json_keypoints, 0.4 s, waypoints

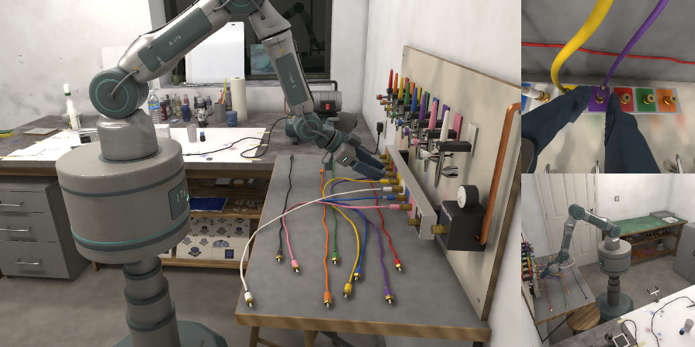R 732 95 941, 82 13 -55, 1 97 24, 28. Base. Camera 545 -966 1363, -14 91 -38, 99 13 -4
{"arm": {"points": [633.4, 79.3, 1007.4, 731.9, 71.6, 935.2, 732.4, 117.9, 946.7]}, "base": [0.0, 0.0, 0.000]}

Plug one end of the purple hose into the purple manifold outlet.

{"arm": {"points": [622.2, 87.6, 976.8, 731.8, 73.6, 924.3, 732.8, 120.0, 935.7]}, "base": [0.5, 0.1, 0.000]}
